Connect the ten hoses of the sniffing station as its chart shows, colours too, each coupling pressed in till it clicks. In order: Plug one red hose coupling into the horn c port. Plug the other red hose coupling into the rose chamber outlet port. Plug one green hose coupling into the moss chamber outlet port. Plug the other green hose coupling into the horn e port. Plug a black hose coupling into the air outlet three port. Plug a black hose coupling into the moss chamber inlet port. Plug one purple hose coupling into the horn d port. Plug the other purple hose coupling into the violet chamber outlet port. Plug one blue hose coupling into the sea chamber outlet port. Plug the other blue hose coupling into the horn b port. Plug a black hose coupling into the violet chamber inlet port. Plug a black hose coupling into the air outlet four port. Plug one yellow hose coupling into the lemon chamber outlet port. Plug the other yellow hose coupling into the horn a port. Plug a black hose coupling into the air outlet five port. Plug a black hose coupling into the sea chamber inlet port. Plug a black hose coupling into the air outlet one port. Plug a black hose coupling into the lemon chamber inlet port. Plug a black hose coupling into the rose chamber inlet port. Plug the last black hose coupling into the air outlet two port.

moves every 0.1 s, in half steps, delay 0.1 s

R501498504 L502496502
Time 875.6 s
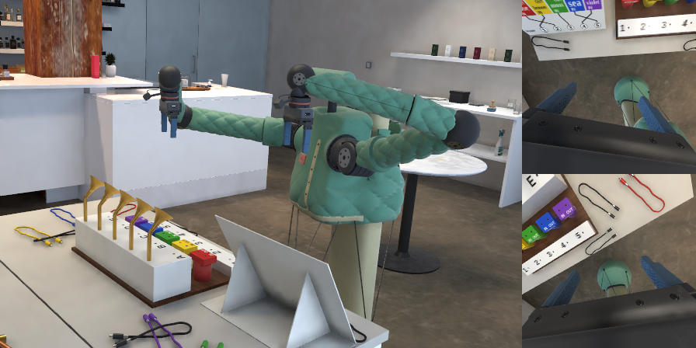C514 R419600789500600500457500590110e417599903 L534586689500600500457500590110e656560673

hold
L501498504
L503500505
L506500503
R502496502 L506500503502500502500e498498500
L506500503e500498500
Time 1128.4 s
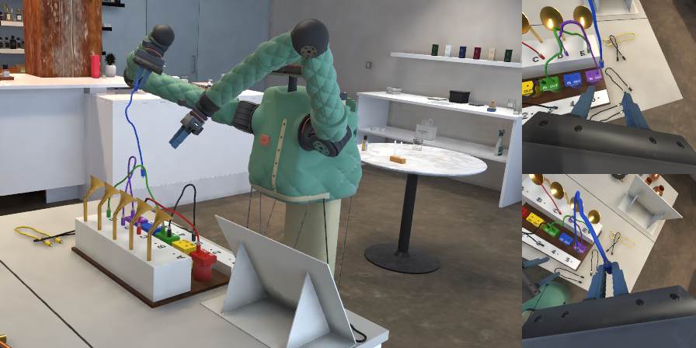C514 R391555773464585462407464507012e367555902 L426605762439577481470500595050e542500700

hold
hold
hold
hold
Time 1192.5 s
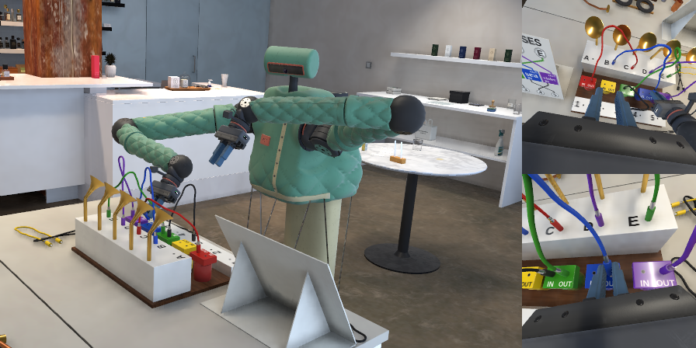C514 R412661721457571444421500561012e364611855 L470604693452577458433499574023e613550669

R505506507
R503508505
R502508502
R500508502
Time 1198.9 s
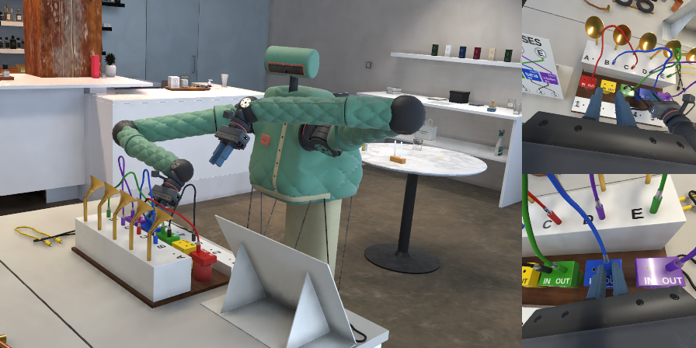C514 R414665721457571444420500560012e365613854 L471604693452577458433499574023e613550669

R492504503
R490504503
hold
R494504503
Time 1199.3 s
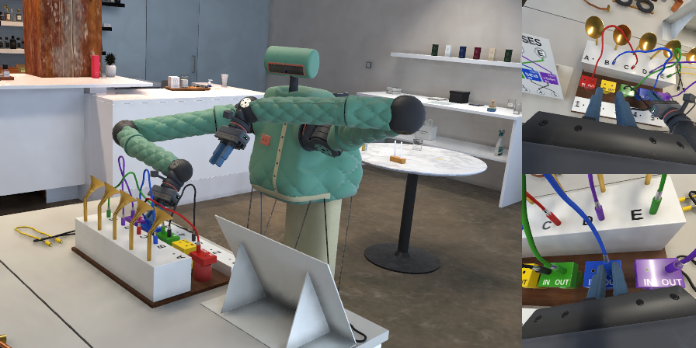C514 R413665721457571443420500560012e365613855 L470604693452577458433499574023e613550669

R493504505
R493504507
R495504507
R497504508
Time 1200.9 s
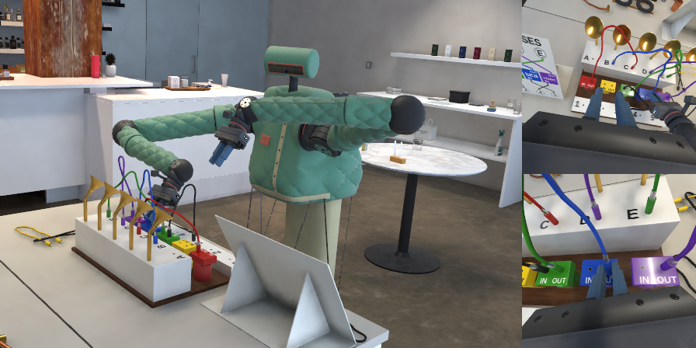C514 R413665723456570444421499561012e364613856 L470604693452577458433499574023e613550669

R506504501
hold
R506502499
hold
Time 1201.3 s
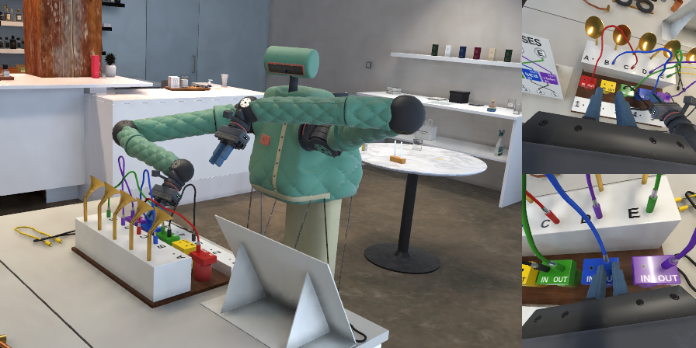C514 R413665723456570444421499561012e364613855 L470604693452577458433499574023e613550669

R504504499
R502504498
R500502498
R500502498
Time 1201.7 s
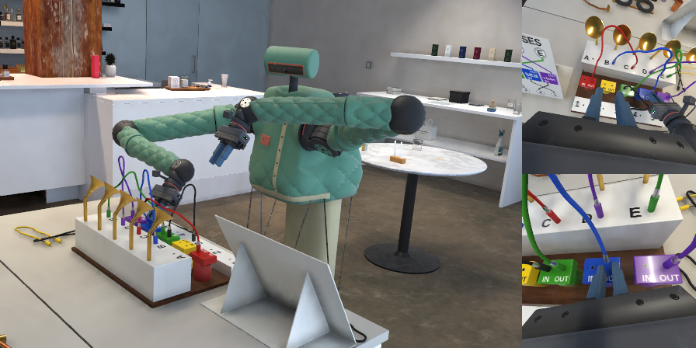C514 R414665722457571444421499561012e365614855 L470604693452577458433499574023e613550669

R501504496
hold
R498502498
hold
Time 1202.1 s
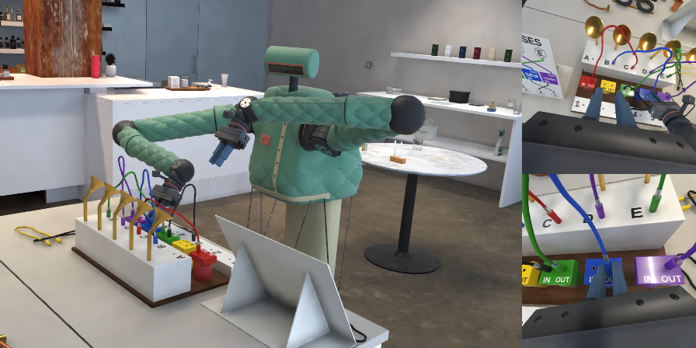C514 R414665722457571444421499561012e365614854 L470604693452577458433499574023e613550669

R496504497
hold
R496504499
R494502499
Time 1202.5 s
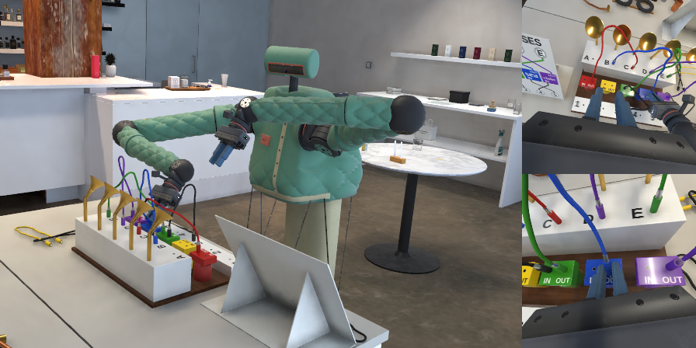C514 R414665721457571444420500561012e365614854 L470604693452577458433499574023e613550669

R494504497
R492504499
hold
hold
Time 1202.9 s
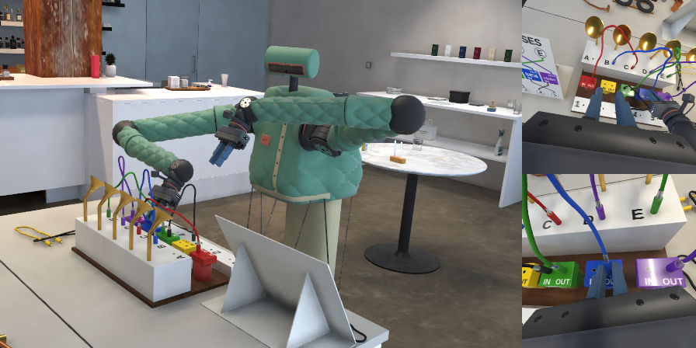C514 R414665721457571444420500560012e365613854 L470604693452577458433499574023e613550669

R494504503
R492504503
hold
R494504503
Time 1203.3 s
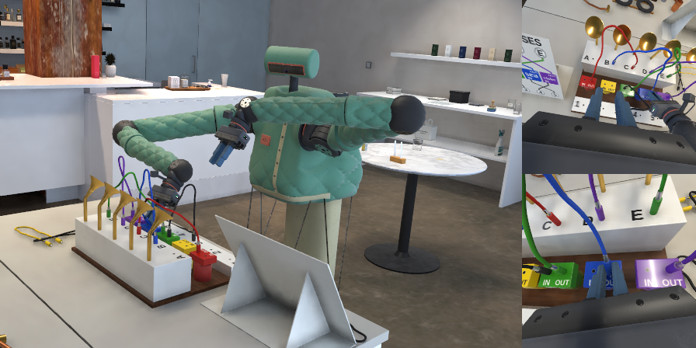C514 R413665721457571443420500560012e365614855 L471604693452577458433499574023e613550669

R493504505
R491504505
R493504505
R495504507
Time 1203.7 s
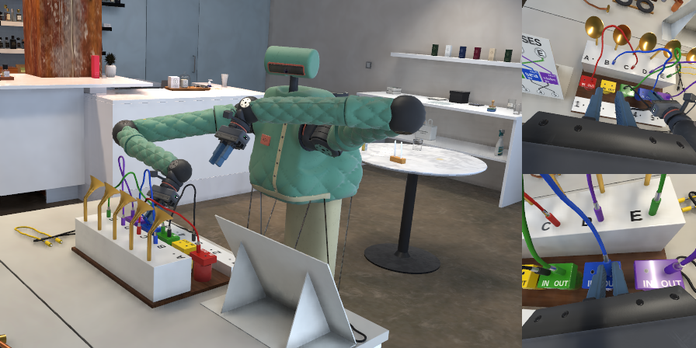C514 R412665721457571443420500560012e364614855 L470604693452577458433499574023e613550669

hold
R497504508
hold
R499504508
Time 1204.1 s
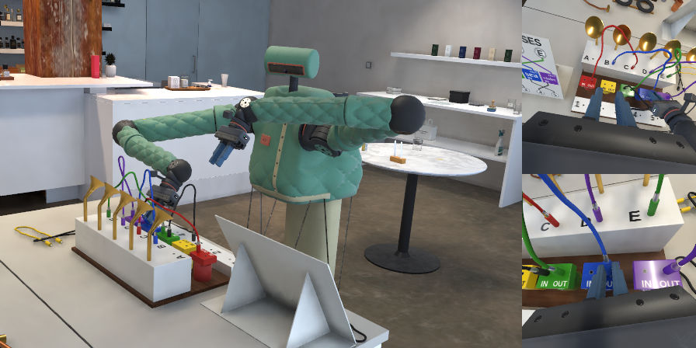C514 R412665721457570443420500560012e364613856 L470604693452577458433499574023e613550669

R501504510
hold
R501504508
R503504506
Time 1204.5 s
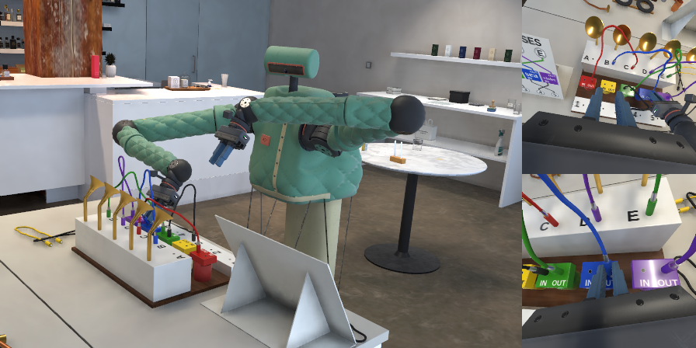C514 R412665722457570443420500561012e364613857 L470604693452577458433499574023e613550669

R503504508
R505504509
hold
R505502505
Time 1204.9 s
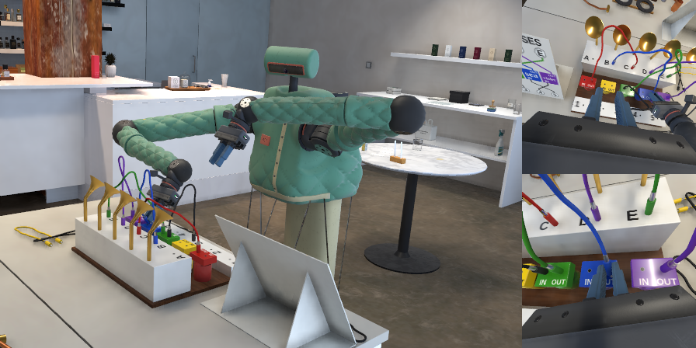C514 R412665722457570443420500561012e364614857 L470604693452577458433499574023e613550669

R505502505
R507504505
hold
R505504505
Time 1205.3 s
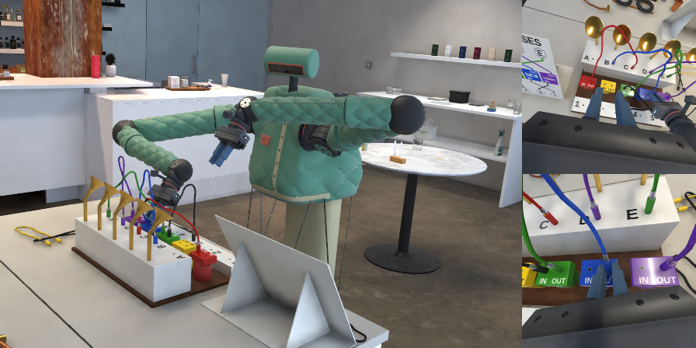C514 R412665723456570444421500561012e364613856 L470604693452577458433499574023e613550669

R508502503
hold
R506504503
R504504503
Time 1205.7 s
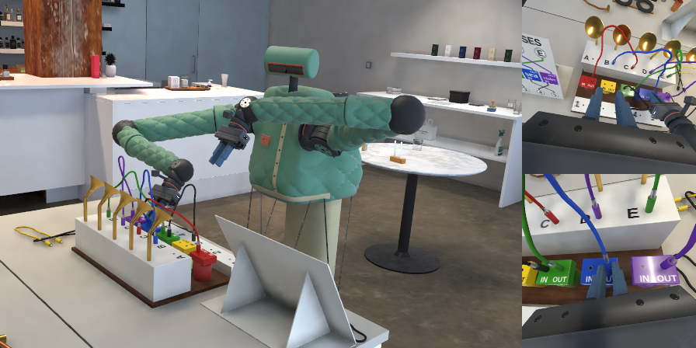C514 R413665723456570444421500561012e364614856 L470604693452577458433499574023e613550669

R506504501
hold
R506502501
R504502499
R504504499
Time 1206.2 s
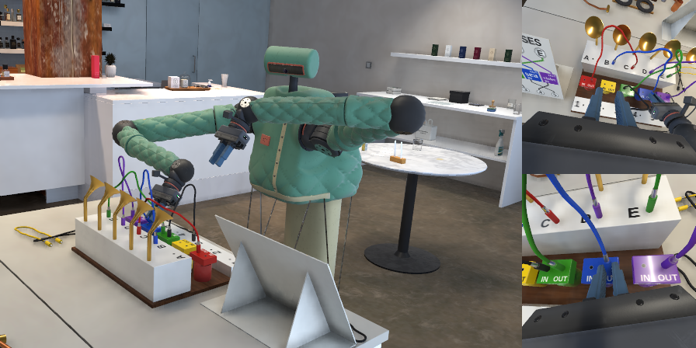C514 R414665723456570444421499561012e364614855 L470604693452577458433499574023e613550669

R504504499
hold
R502502498
hold
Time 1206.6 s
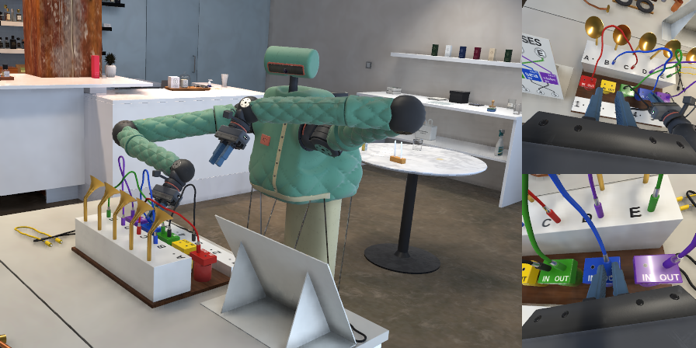C514 R414665722456570444421499561012e365614855 L470604693452577458433499574023e613550669

R501504496
hold
R500502498
R500502498
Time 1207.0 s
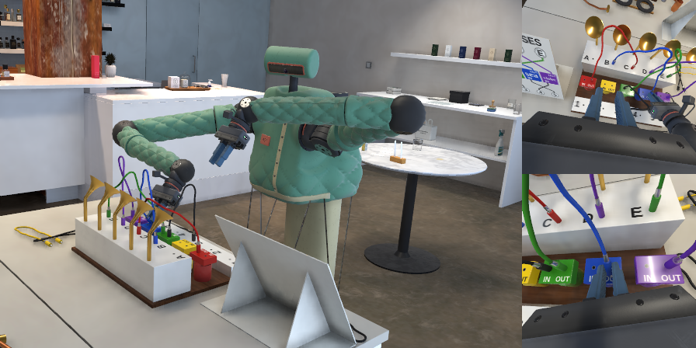C514 R414665722457571444421499561012e365614854 L470604693452577458433499574023e613550669

R498504498
R498504498
R496504497
hold
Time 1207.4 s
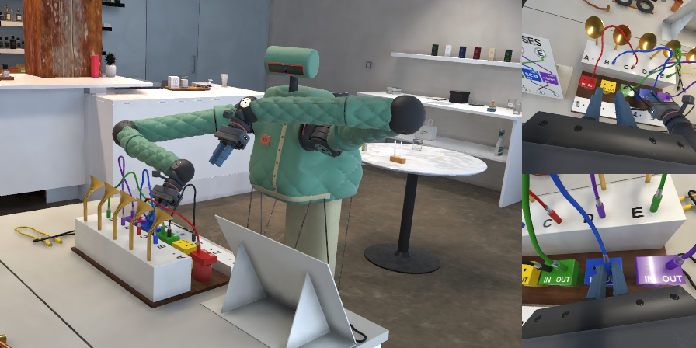C514 R414665721457571444420500561012e365614854 L470604693452577458433499574023e613550669

R496502497
R494502499
R494504499
R494504499
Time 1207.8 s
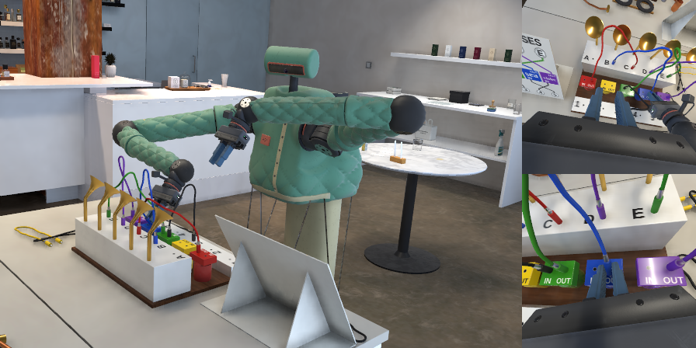C514 R414665721457571444420500561012e365614854 L470604693452577458433499574023e613550669

hold
R496504501
R494504501
R492504501
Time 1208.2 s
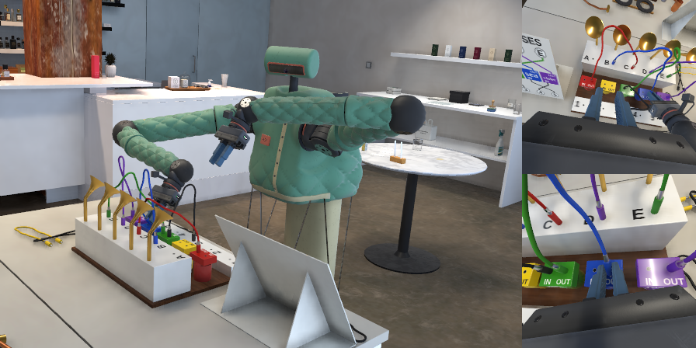C514 R414665720457571444420500560012e365614854 L470604693452577458433499574023e613550669

R492504501
R492504503
R492504503
hold
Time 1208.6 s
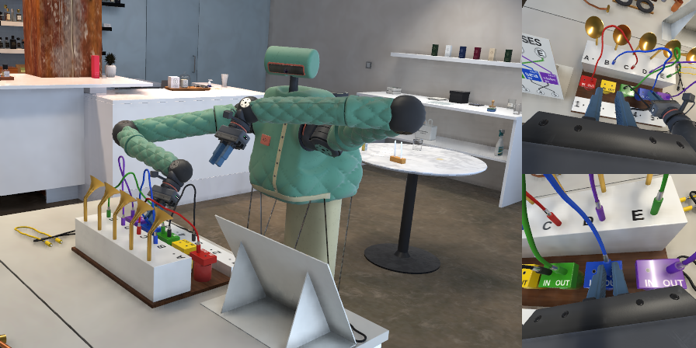C514 R413665720457571443420500560012e365614854 L470604693452577458433499574023e613550669

R494504503
R493504505
R491504505
hold
R495504505
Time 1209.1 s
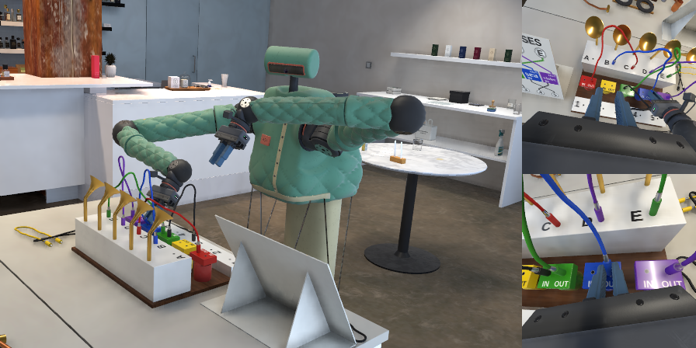C514 R412665720457571443420500560012e365614855 L470604693452577458433499574023e613550669

R495504507
hold
hold
R497504508
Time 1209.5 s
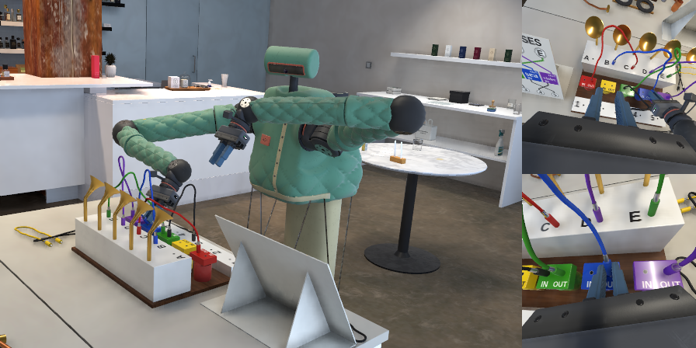C514 R412665721457570443420500560012e364614856 L470604693452577458433499574023e613550669

hold
R499504508
R499504508
R501504508
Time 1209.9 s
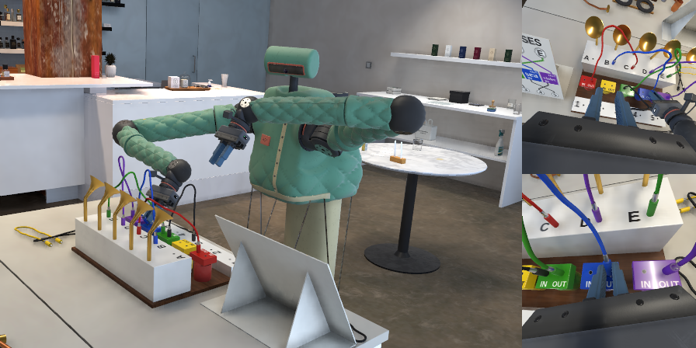C514 R411665721457570443420500560012e364614856 L470604693452577458433499574023e613550669

R501504508
R501504508
R501504510
R503504508
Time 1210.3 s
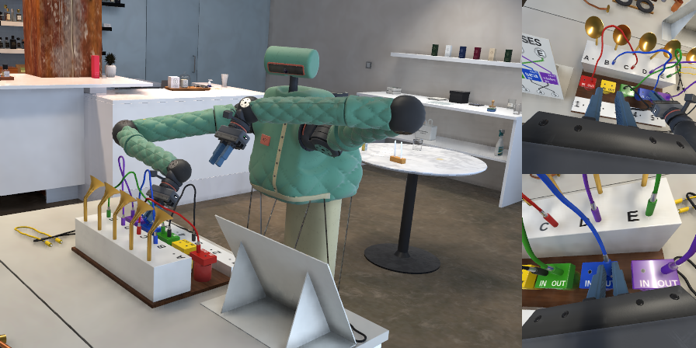C514 R411665722457570443420500561012e364614857 L470604693452577458433499574023e613550669

hold
R503504506
R505504509
R505504507
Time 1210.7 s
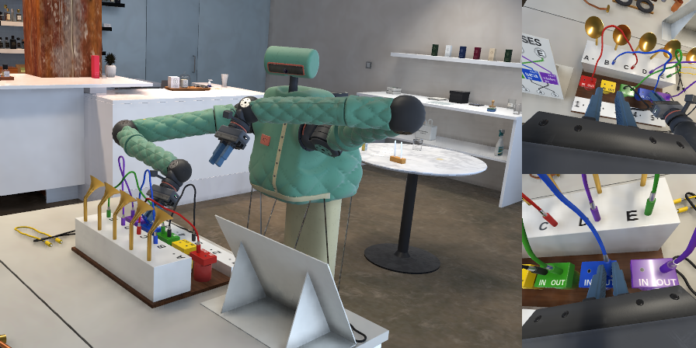C514 R412665722457570443420500561012e364614857 L470604693452577458433499574023e613550669

R505502507
R505504505
hold
hold
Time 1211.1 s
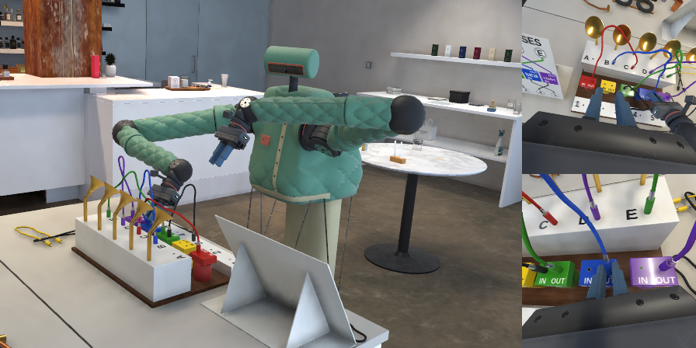C514 R412665723457570444421500561012e364614857 L470604693452577458433499574023e613550669

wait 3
R504496503
R506494501
R506488499502500498500
R506484499502500498500
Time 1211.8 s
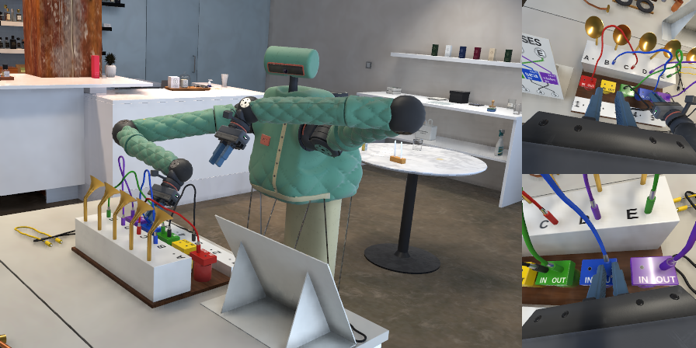C514 R413665723457571444420500561012e364613856 L470604693452577458433499574023e613550669

R504482499
R502486500
hold
hold
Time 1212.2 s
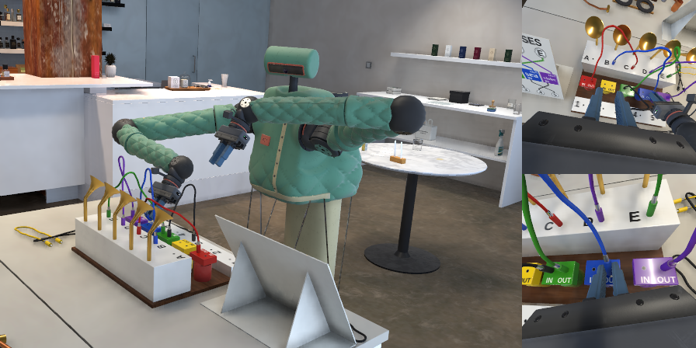C514 R414662722458572445420500561012e364612855 L470604693452577458433499574023e613550669

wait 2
R502496502
hold
R502498500
R500498502
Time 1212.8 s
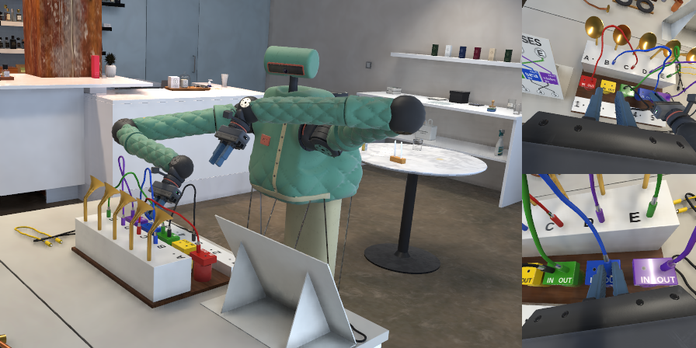C514 R414662722457572445420500561012e364612855 L470604693452577458433499574023e613550669

R500498502
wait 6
R499498504500500498500
R499498506505502495500
R499500506507502495500
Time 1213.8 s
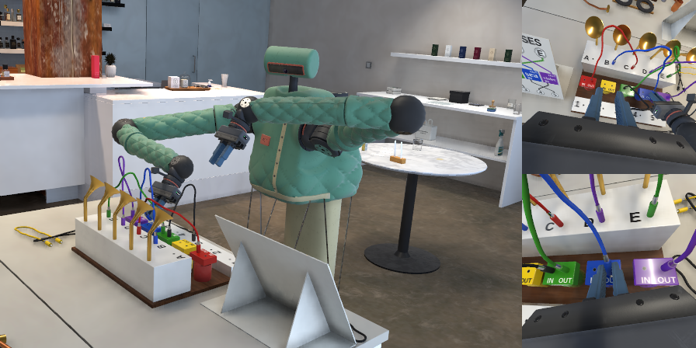C514 R414662722458572445420500561012e364612855 L470604693452577458433499574023e613550669

R499502504
R500506502500500498500
R500508502
R500506502
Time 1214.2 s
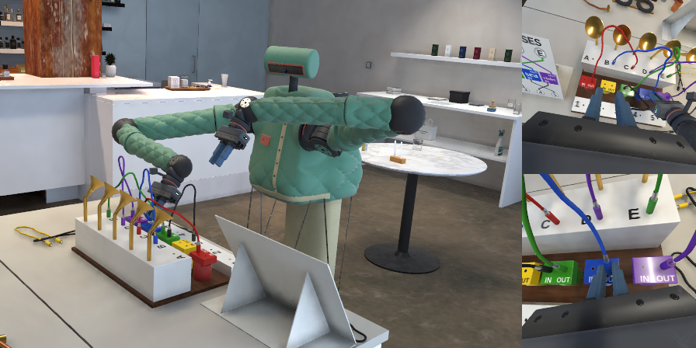C514 R413663722459575447421500561012e364612855 L470604693452577458433499574023e613550669

R499506504
R502508502
R502508502
R502508502
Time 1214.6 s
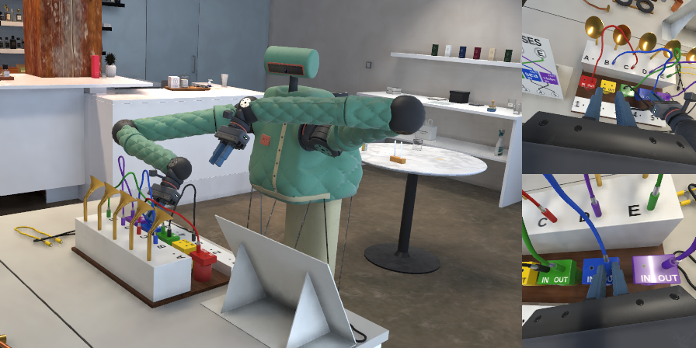C514 R413665722459575447421500561012e364613855 L470604693452577458433499574023e613550669

R500512502
R500514502
R500510502
R500504502
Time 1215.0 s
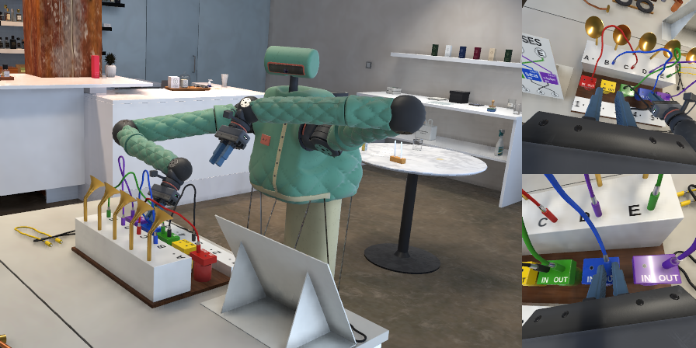C514 R413665722459574447421500561012e365613855 L471604693452577458433499574023e613550669

R500500502
hold
hold
R502502502
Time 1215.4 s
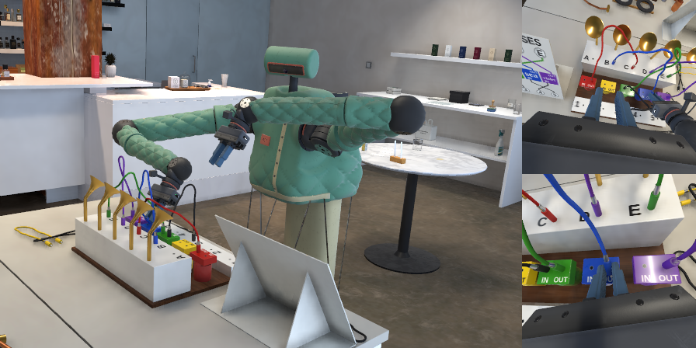C514 R413665722459575447421500561012e364613855 L470604693453577458433499574023e613550669

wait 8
R502504502
hold
hold
R500504500
R500504502
R499504504
hold
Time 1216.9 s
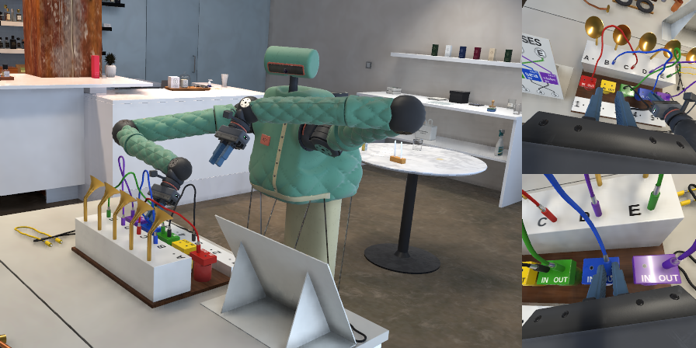C514 R413665722459574447421500561012e365613855 L470604693452577458433499574023e613550669

R501504504
hold
R503504505
hold
R504504503
R504504501
hold
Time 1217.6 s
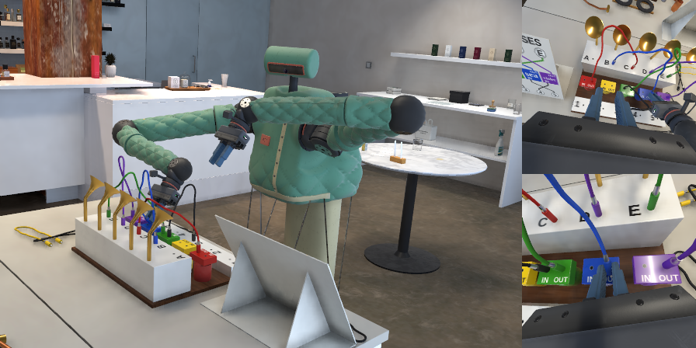C514 R413665722459574447421500561012e365613855 L470604693452577458433499574023e613550669

R504502501
R500502500
R498504498
R496504499
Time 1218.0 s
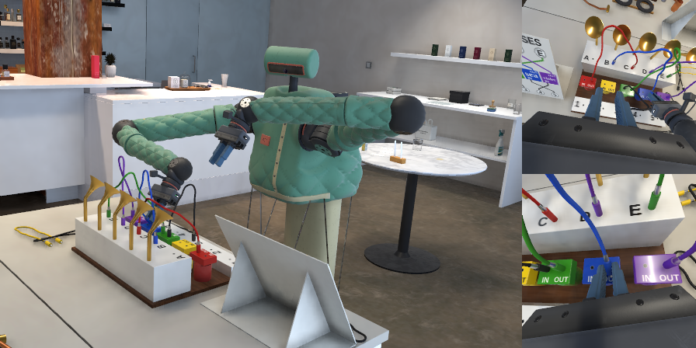C514 R414665722459575447421500561012e365613854 L470604693452577458433499574023e613550669

R495504503
R493502505
R491504505
R493504507
